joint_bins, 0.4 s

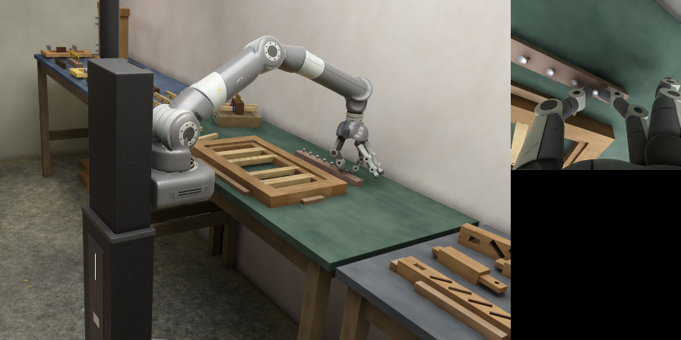R joints -14 56 -28 62 2 79 32, 769 -5 951, 1 -2 -100, 39 -92 2, 9, tips 0 -18 176, 30 114 166, 0 14 178, -30 117 163. Torso joints 771. Base. Camera -623 -1294 1584, 57 75 -34, 81 -58 9

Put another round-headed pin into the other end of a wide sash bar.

128 124 127 126 124 135 126 0 128 128 128 128 128 128 128 128 128 128 128 128 128 128 128 128
